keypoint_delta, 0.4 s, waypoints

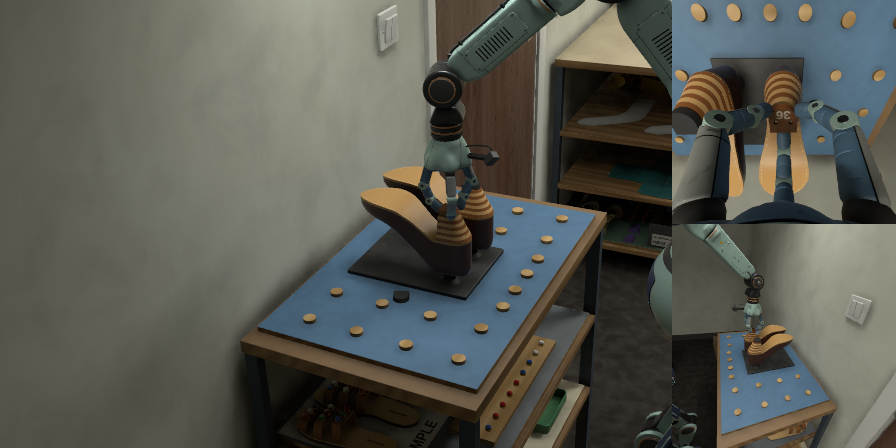R 162 811 1574, 2 100 -2, -87 1 -49, 31, tips 0 -24 146, 20 11 146, -21 12 146. Base. Camera 1001, -3 47 88, 100 7 0

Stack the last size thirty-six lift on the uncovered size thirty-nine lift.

R499504500489500493515501508t500506498i492495497m507496497 B500500501
